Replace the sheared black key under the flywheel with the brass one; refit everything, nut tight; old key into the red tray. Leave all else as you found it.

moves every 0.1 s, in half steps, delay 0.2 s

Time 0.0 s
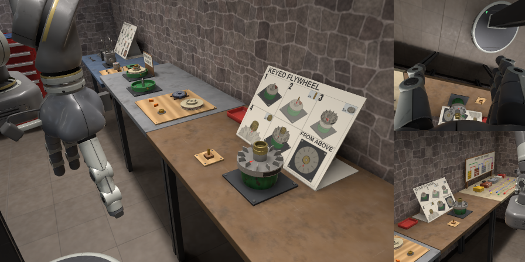C527 R447581361500600500435500576152t500408676i530590678m500590678r470590678e405450426

hold
B504500494
B514500480
B526499463
R504500503 B536498449
R502500499 B541498442
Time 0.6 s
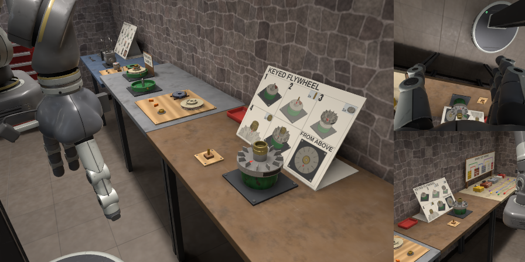C527 R447581359500600500440500580152t500408676i530590678m500590678r470590678e409450426

B540498443
B535498450
B525499465
R498500501 B512500485
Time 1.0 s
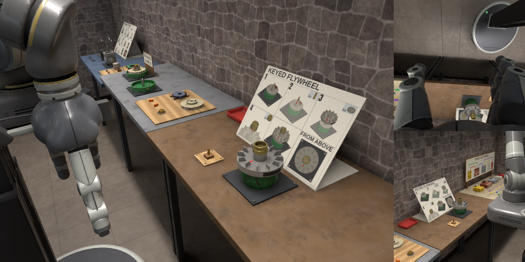C527 R447581353500600500454500589152t500408676i530590678m500590678r470590678e421450426

R498500501
hold
hold
hold
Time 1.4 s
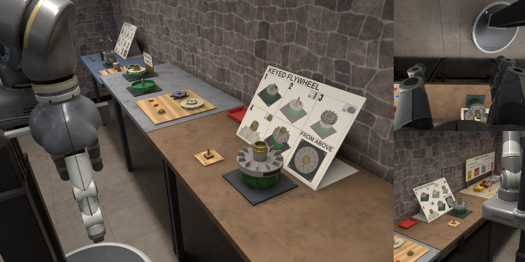C527 R447581353500600500457500590152t500408676i530590678m500590678r470590678e423450426

Ri500502499r500502499
Ri500509496r500509496
Ri500517491r500517491
Ri500523488r500523488
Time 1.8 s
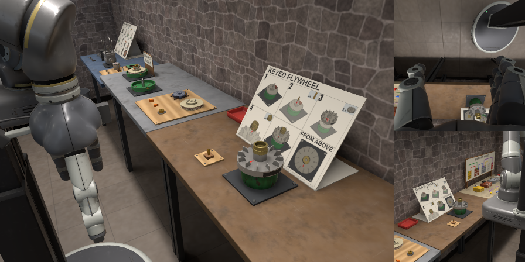C527 R447581353500600500457500590152t500408676i530595676m500590678r470595676e423450426

Ri500520488r500519488
Ri500516489r500516489
Ri500510491r500510491
Rr500511490
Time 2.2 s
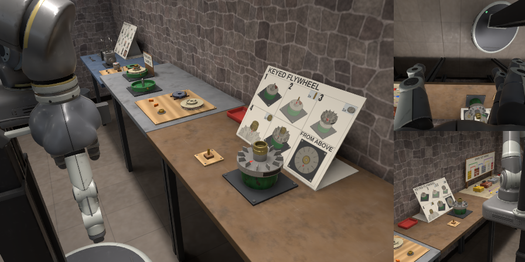C527 R448581353500600500457500590152t500407676i530619662m500590678r470616664e423450426

Rr500508493
R502500503500498500500t500507500m500494500r500505495
R508500509500492500500t500512500m500488500
R519502517500482500500t500511500m500489500
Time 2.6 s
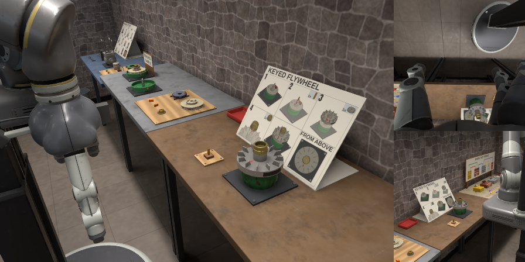C527 R448581353500600500456500590152t500409676i530624657m500589678r470623658e423450426

R531504531500468500500t500509499m500490499
R542504543500456500500t500508499m500490499
R556504556500444500500t500507500m500489500
R565506567500436500500t500507500m500488500
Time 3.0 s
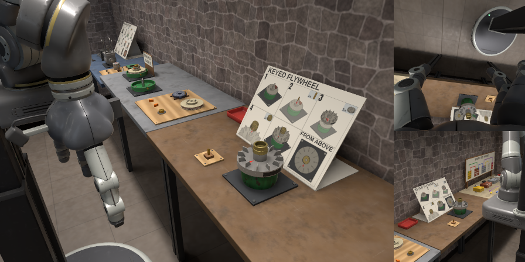C527 R454582359500600500436500577127t500422676i530625657m500573678r470624657e423449428

R570508571500432500500t500507500m500488500
R572506572500428500500t500507500m500488500
R571506570500428500500t500508499m500488500
R572508572502428499500t500508499m500488500e508502507
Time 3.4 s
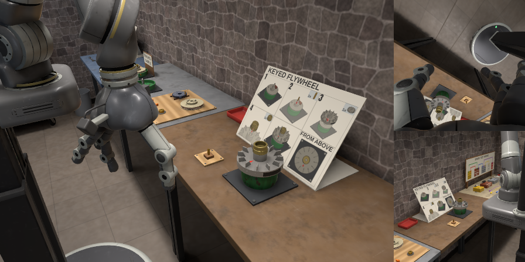C527 R472583376500600500404500528103t500431676i530625657m500557678r470624657e424448433

R572508572502428499500t500509500m500488500
R571506570500430500500t500509500m500488500
R572506572500430500500t500510500m500488500
R571506573502428499500t500510500m500495500
